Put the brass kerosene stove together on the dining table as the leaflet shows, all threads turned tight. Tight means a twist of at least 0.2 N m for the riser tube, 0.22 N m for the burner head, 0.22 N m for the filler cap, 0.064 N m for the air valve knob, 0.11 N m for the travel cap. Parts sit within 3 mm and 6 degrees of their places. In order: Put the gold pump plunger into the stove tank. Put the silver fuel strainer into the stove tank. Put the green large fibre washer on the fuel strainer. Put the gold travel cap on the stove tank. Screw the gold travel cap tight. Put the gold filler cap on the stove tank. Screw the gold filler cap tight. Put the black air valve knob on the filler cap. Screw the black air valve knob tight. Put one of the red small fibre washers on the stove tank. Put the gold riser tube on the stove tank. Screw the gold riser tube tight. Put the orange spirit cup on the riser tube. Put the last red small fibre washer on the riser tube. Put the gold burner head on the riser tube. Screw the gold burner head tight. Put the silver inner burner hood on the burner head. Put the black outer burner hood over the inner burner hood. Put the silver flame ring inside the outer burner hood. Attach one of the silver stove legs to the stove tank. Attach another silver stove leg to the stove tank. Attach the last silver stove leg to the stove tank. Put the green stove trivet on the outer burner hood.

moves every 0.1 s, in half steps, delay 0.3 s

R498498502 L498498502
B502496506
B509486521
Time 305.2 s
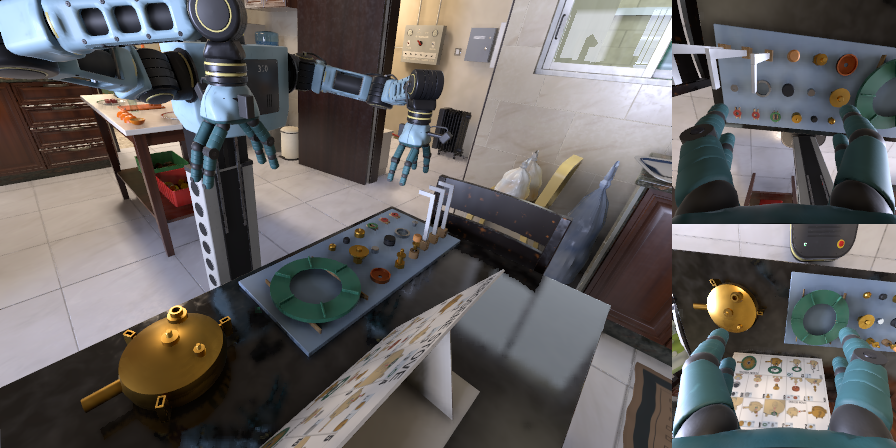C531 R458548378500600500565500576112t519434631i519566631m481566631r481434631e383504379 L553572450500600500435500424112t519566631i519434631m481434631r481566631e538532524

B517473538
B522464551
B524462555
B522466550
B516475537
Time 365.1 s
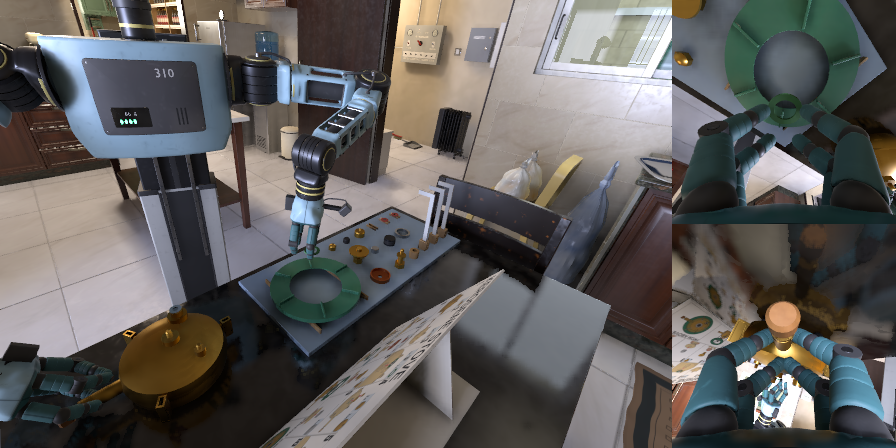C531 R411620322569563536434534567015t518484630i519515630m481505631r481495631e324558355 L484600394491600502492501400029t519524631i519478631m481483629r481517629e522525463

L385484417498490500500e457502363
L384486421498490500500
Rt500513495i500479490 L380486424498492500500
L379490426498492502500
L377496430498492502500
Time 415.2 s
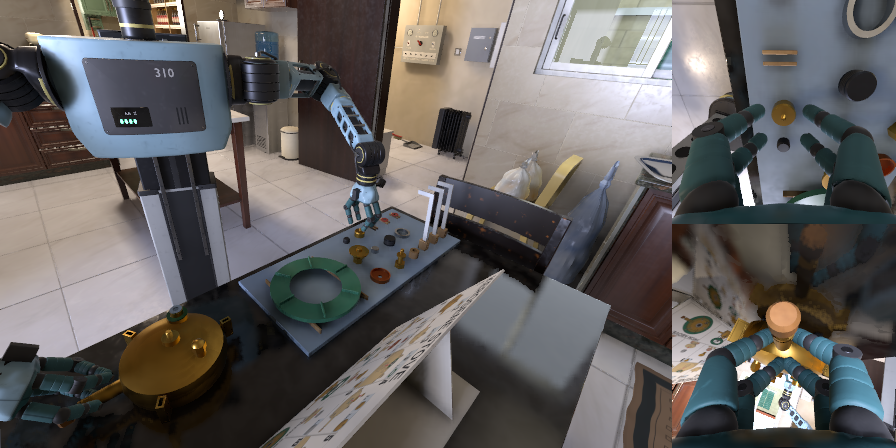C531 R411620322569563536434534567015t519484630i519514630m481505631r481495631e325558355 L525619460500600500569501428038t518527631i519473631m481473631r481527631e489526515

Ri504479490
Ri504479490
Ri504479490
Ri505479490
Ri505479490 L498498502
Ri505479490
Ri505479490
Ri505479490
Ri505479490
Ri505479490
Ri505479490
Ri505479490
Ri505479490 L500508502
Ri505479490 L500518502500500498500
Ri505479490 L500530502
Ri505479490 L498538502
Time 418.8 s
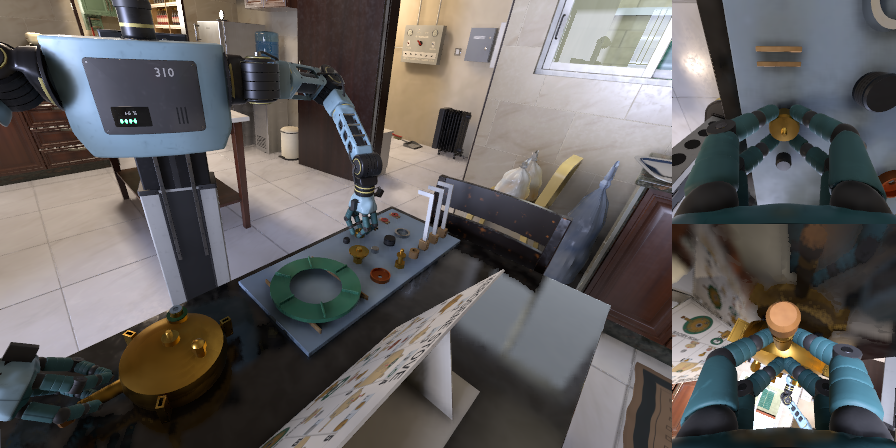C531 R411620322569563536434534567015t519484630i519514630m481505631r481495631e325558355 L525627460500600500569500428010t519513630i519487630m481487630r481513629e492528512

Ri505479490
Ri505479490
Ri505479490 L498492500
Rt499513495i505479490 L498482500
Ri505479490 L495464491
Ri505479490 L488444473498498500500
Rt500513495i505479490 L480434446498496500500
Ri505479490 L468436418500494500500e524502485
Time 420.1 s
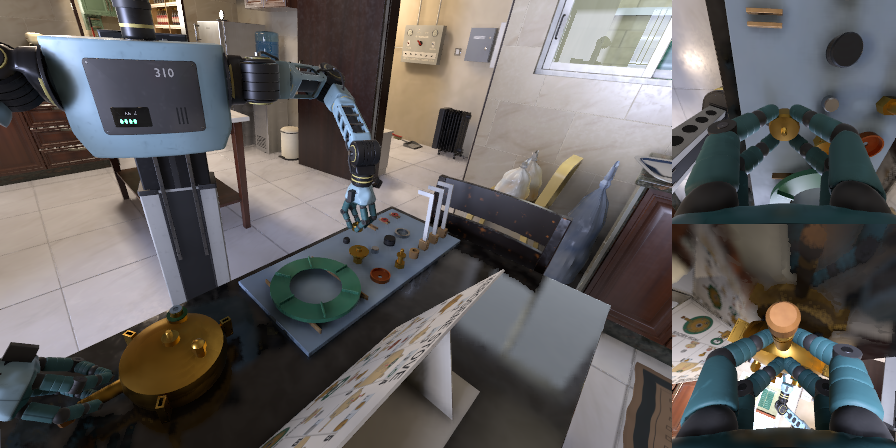C531 R411620322569563536434534567014t518484630i519514630m481505631r481495631e325558355 L521614447501600500571499430010t519513630i519487630m481487630r481513629e494527511

Ri505479490 L433470384498486502500
Ri505479490 L427472385498484502500
Ri505479490 L426472387498484502500
Ri505479490 L420474390498484500500
Ri505479490 L418474392498484500500
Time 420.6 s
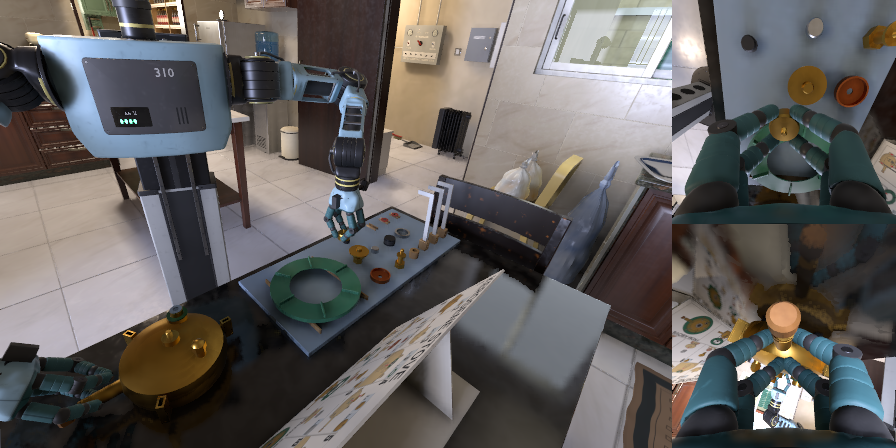C531 R411620322569563536434534567014t518484630i519514630m481505631r481495631e325558355 L509607422501600501578500437010t519513630i519487630m481487630r481513629e511526494

Ri505479490 L413474395498484500500
Ri505479490 L407474400498484502500
Ri505479490 L402476405498484502500
Ri505479490 L397476409498484502500e482480355
Ri504479490 L393476414498484502500e471482361
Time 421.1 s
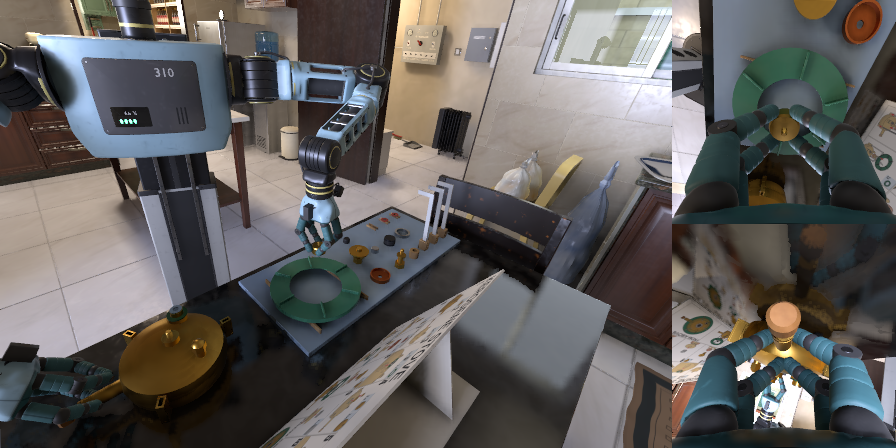C531 R411620322569563536434534567014t518484630i519514630m481505631r481495631e324558355 L492601398501600501585499447010t519513630i519487630m481487630r481513629e522522464

Ri504479490 L391476416498484502500e457484365
Ri504479490 L388478421498484502500
Ri504479490 L384480423498484502500
Ri504479490 L381482430498486502500
Ri504479490 L379486432498486502500
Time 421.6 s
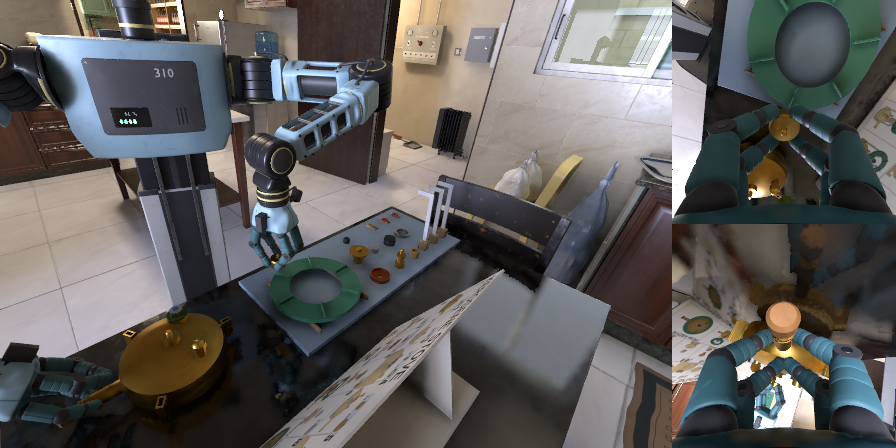C531 R411620322569563536434534567014t518484630i519514630m481505631r481495631e324558355 L471597378501600501590500457010t519513630i519487630m481487630r481513629e518518433

Ri504479490 L378492436496488501500
Ri504479490 L376502438496488501500
Ri504479490 L390520451
Ri504479490 L412540462498494502500
Ri504479490 L442548478
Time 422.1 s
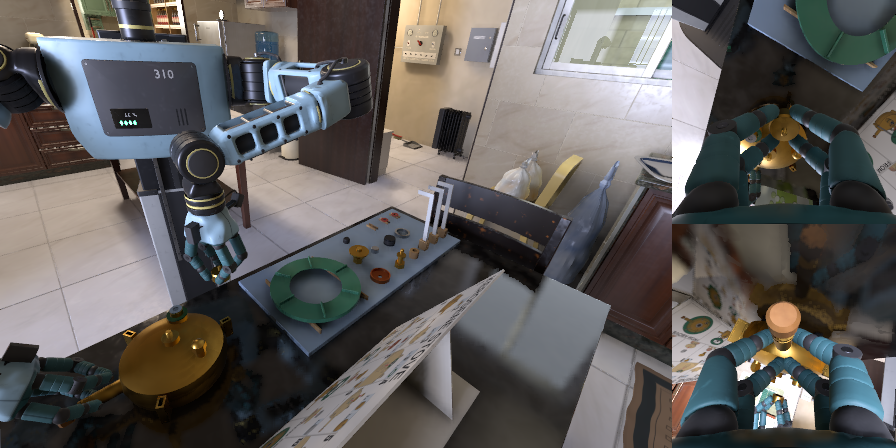C531 R411620322569563536434534567015t518484630i519514630m481505631r481495631e324558355 L447593363501600501594499467010t519513630i519487630m481487630r481513629e503518409

R501498504i504479490 L472546488e469520480
Ri504479490e506498499 L491532495e487512492
Ri504479490 L500516500
Ri504479490
Ri504479490
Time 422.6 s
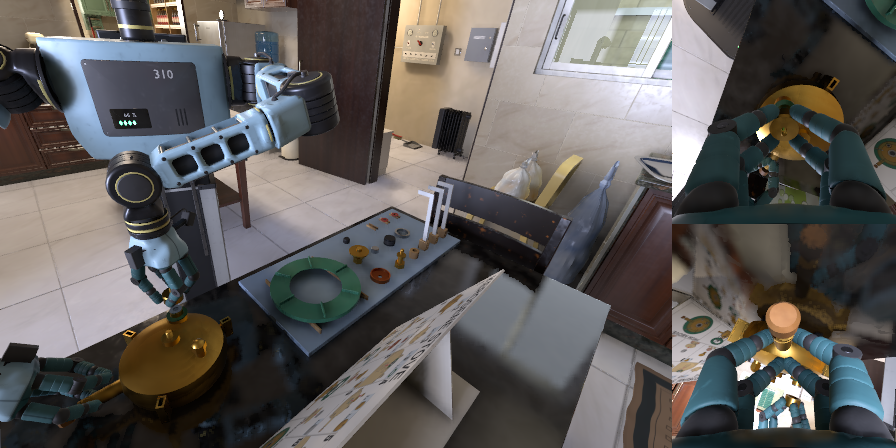C531 R411620322569563536434534567014t518484630i519514630m481505631r481495631e324559355 L429601355501600501596499471010t519513630i519487630m481487630r481513629e488523397

Ri504479490
Ri504479490
Ri504479490
Ri504479490
Ri504479490
Ri504479490 L503498504
Ri504479490
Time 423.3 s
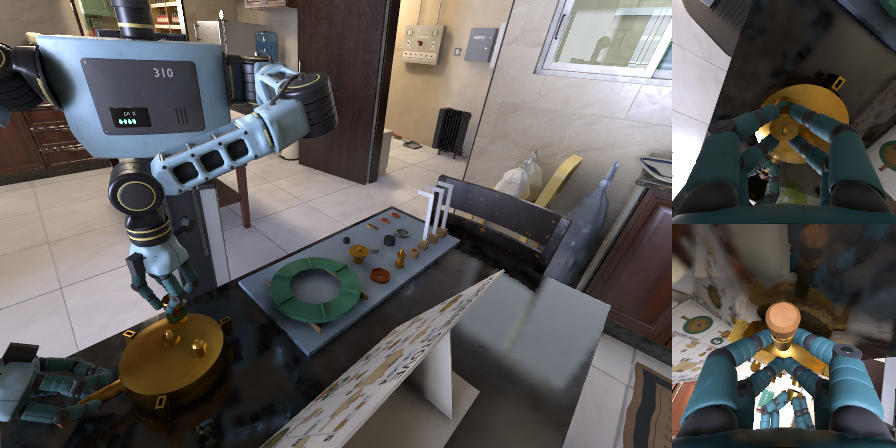C531 R411620322569563536434534567014t518484630i519514630m481505631r481495631e324558355 L429603354500600500596500471010t519513630i519487630m481487630r481513629e488523397

Ri504479490
Ri504479490 Lr501493498
Ri503479490
Ri503479490
Ri503479490
Ri503479490
Ri503479490
Ri503479490
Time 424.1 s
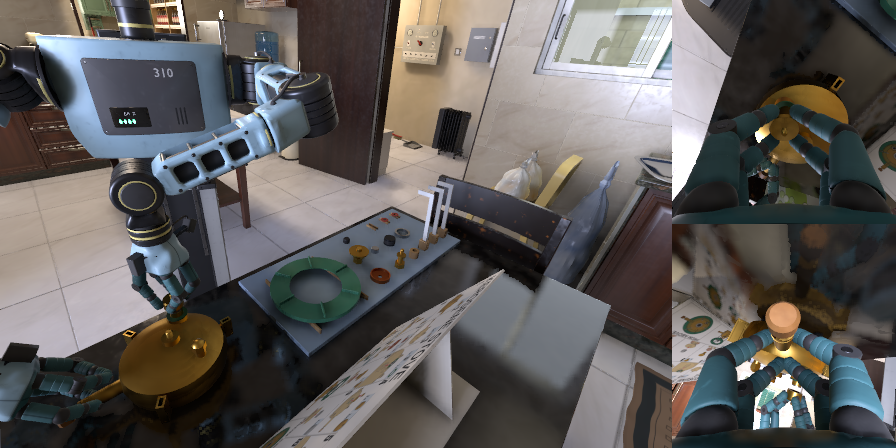C531 R411620322569563536434534567014t518484630i519514630m481505631r481495631e324558355 L429603354500600500596500471010t519513630i519487630m481488630r481514630e488523397

Ri503479490
Ri503479490
Ri503479490
Ri503479490
Ri503479490
Ri503479490 L500500502
Ri503479490 L502504502498498502500
Ri503479490 L502508502
Ri503479490 L502508502
Ri503479490 L502510502500498500500
Ri503479490 L500510502
Ri503479490 L501512504
Ri503479490 L501512504
Ri503479490 L501514504
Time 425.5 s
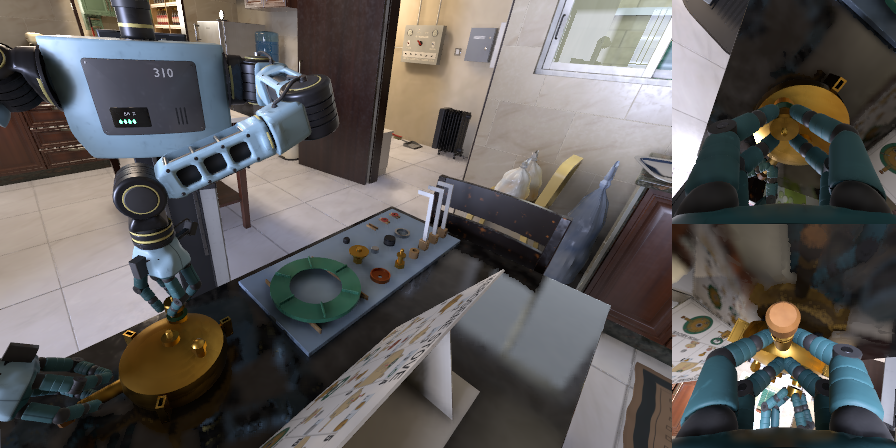C531 R411620322569563536434534567014t518484630i519514630m481505631r481495631e324558355 L430605354500600500596500472010t519513630i519487630m481488630r481514630e488524397

Ri503479490 L500510502
Ri503479490 L500506502
Ri503479490 L500498502
Ri503479490
Ri503479490
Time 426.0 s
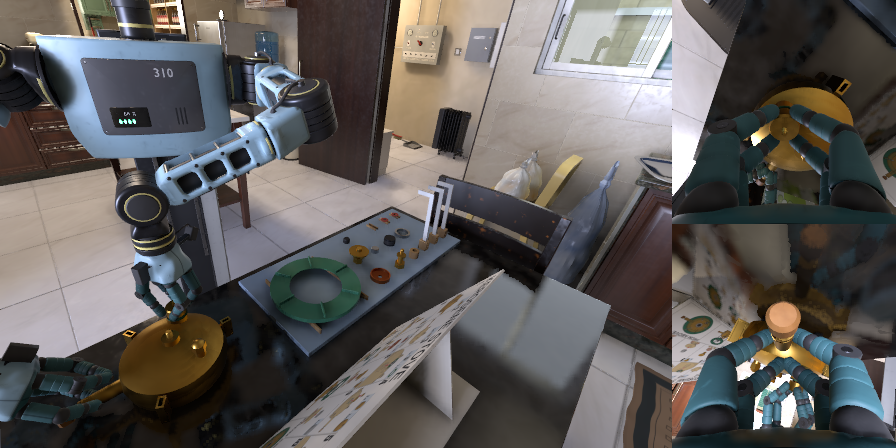C531 R411620322569563536434534567014t518484630i519514630m481505631r481495631e324558355 L430607354500600500596500472010t519513630i519487630m481488630r481514630e488526397

Ri502479490
Ri502479490
Ri502479490
Ri502479490 Li501509496m501509496r501491497
Ri502479490 L500498502500516500500i501510496m501509496r501490496
Ri502479490 L500498502500540500500i501510496m501510496r501490496
Ri502479490 L501498504500572500500i501510496m501509496r501490496
Ri502479490 L501498504500602500500i501510496m501509496r501491496
Ri502479490 L501498504500624500500
Ri502479490 L503498504500634500500
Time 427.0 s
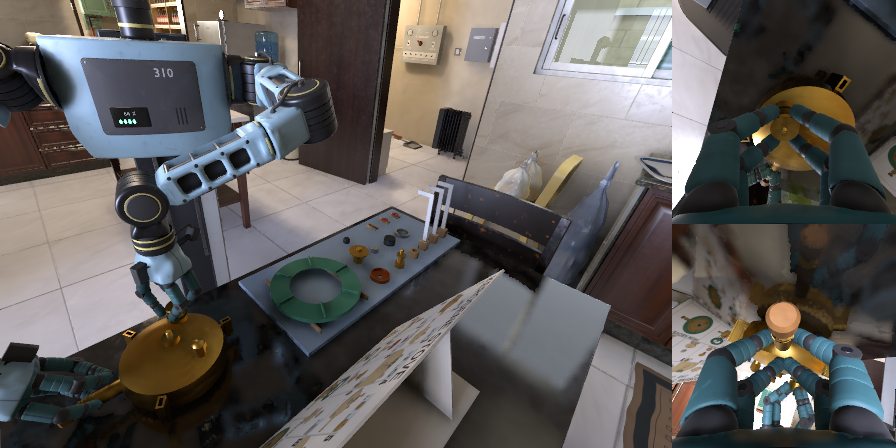C531 R411620322569563536434534567014t518484630i519514630m481505631r481495631e324558355 L430607354500600500593500464010t519513630i519488630m481488630r481513630e488526397

Ri502479490 L503500504498636500500
Ri502479490 L503500504498636500500
Ri502479490 L502498502500638500500
Ri502479490 L502498502500638500500i501510495m501509496r501490496
Ri502479490 L502498502500638500500i501510495m501509496r501490496e498492498
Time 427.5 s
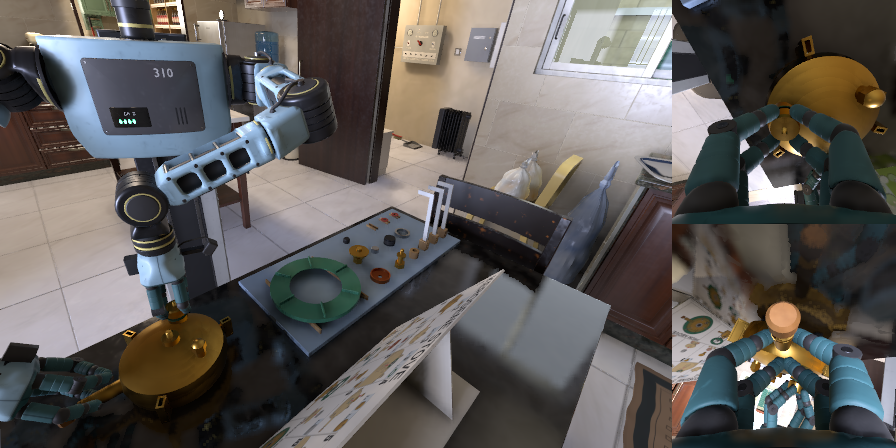C531 R411620322569563536434534567015t518484630i519514630m481505631r481495631e324558355 L430607354500600500534500406009t519513630i519488630m481488630r481513630e488525397

Ri502479490 L502498502500638500500i501510496m501509497r501490497
Ri502479490 L502498502500638500500i501509496m501509496r501490496
Ri502479490 L502498502500638500500i501509496m501509496r501490496
Ri502479490 L502500502500638500500
Ri502479490 L502500502500638500500i501510496m501509496r501490496
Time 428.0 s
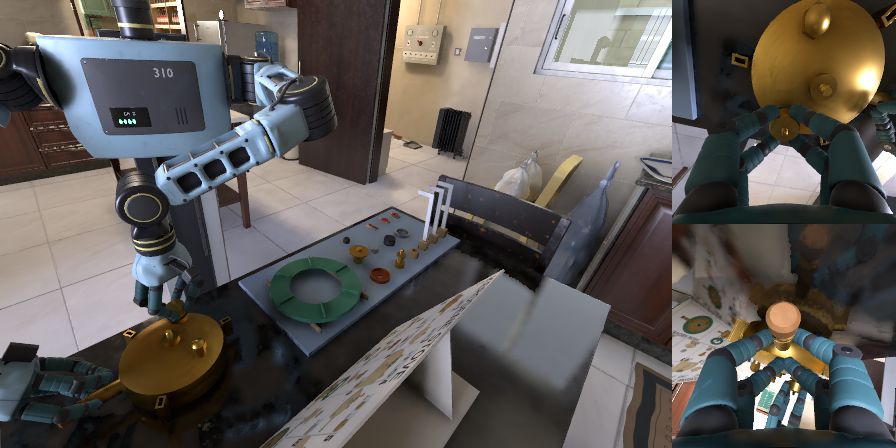C531 R411620322569563536434534567014t518484630i519514630m481505631r481495631e324558355 L430607354500600500439501421009t519513630i519488629m481488630r481514630e487524396

Ri502479490 L502498502500636502500i501510496m501509496r501490496
Ri502479490 L500498502500636502500i501509496m501509496r501490496
Ri502479490 L500500500500638500500i501509496m501508496r501490496
Ri502479490 L500500500500638500500i501509496m501508496r501490496
Ri502479490 L500498502500638500500i501509496m501509496r501490496e498494498
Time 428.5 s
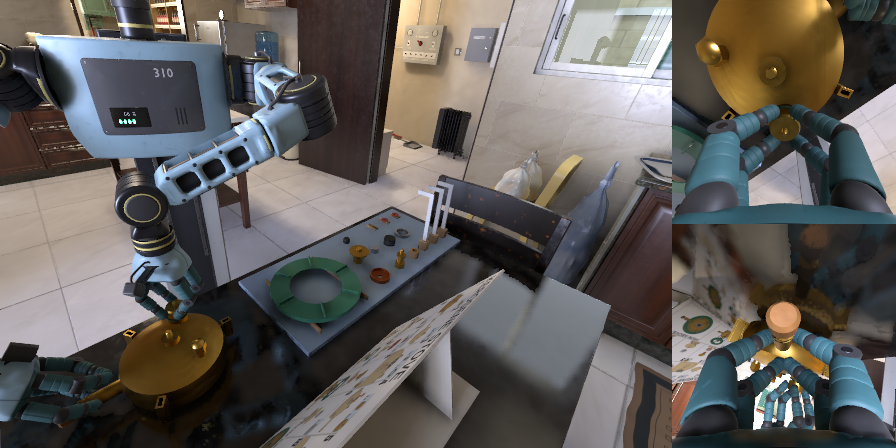C531 R411620322569563536434534567014t518484630i519514630m481505631r481495631e324558355 L430608354501600500400501509009t519513630i519488629m481488630r481513630e487524396

Ri502479490 L500498502500638500500i501509496m501509497r501490496
Ri501479490 L500498502500638500500t499494498i501509496m501508497r501490496
Ri501479490 L500500502500638500500i501509496m501508497r501490496
Ri501479490 L500500502500638500500i501509496m501508496r501490496
Ri501479490 L500500502500636500500i501509496m501509496r501490496
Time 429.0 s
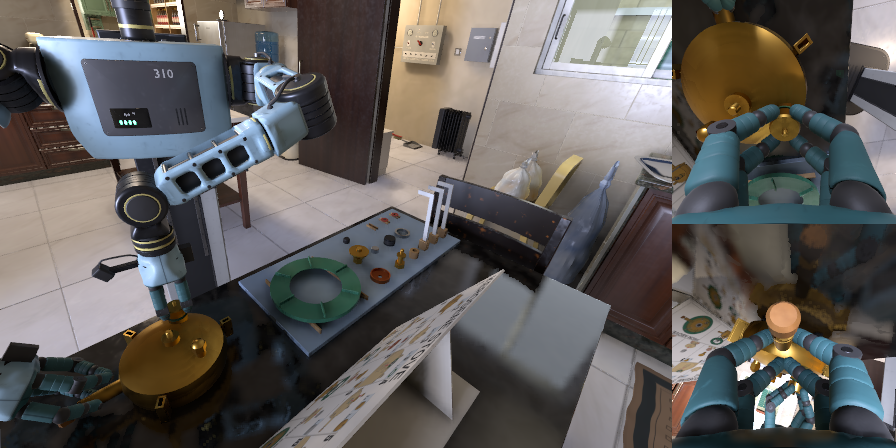C531 R411620322569563536434534567014t518484630i519514630m481505631r481495631e324558355 L430608354501600500455500589009t519513630i519488629m481488629r481513630e487524396

Ri501479490 L500500502500620500500i501509496m501509496r501490496
Ri501479490 L500500502500600500500t500495498i501508497m501508497r501491497e500496500
Ri501479490 L500500502500570500500t500498500i501504499m501503499r501496499
L500500502500542500500t500501500i500499500m500499500r500501500
L500500502500516500500t500503500i500497500m500497500r500503500
